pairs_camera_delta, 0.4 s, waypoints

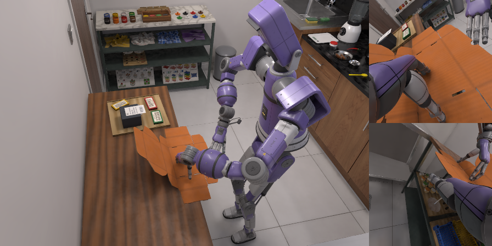R 199 153 1685, -7 80 60, -40 53 -75, 28, tips 56 104 74, 26 141 100, 4 153 102, -18 145 97. L 8 231 1478, 0 78 62, 32 59 -74, 96, tips 15 12 123, 21 -105 125, 5 -107 125, -13 -107 122. Base. Camera 2030, 2 -74 -67

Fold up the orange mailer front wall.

R: position x=-11 y=+5 z=-5 grip=+1 index index_x=+0 index_y=+3 index_z=-4 middle middle_x=+0 middle_y=+0 middle_z=+0 ring ring_x=+0 ring_y=+0 ring_z=+0 | L: position x=+0 y=+8 z=+7 rotation rx=+0.0 ry=-0.1 rz=+0.1 thumb thumb_x=+1 thumb_y=+0 thumb_z=+0 index index_x=+0 index_y=-2 index_z=-1 middle middle_x=+0 middle_y=+0 middle_z=+0 ring ring_x=+0 ring_y=+0 ring_z=+0 | base forward=+0 left=+0 turn_left=+0.0
